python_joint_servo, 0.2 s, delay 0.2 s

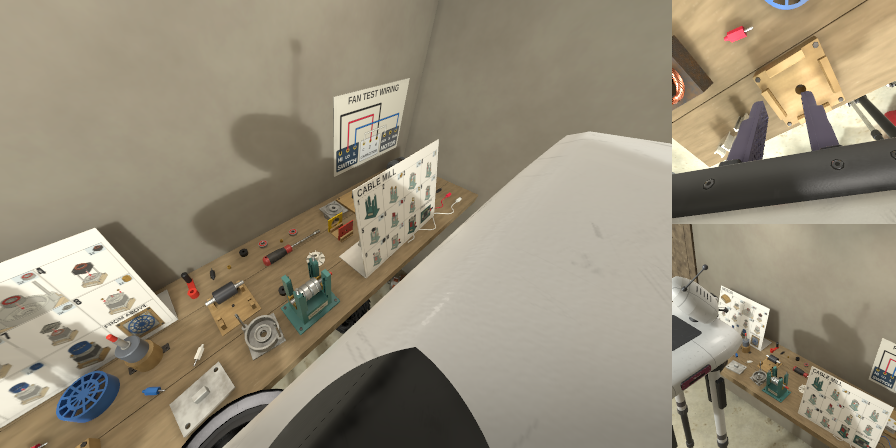R joints -105 97 83 113 81 94 10, 540 339 147, 0 1 -100, -30 -95 -1, 34. Torso joints 662. Base. Camera 232 -54 608, 54 -48 -69, -66 -75 0
arm.servo_j([-1.836, 1.692, 1.444, 1.965, 1.417, 1.644, 0.166])
arm.gripper.move(0.034)
torso.move(0.662)
base.move(0.000, 0.000, 0.000)

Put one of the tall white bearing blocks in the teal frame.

arm.servo_j([-1.922, 1.650, 1.515, 1.808, 1.491, 1.608, 0.238])
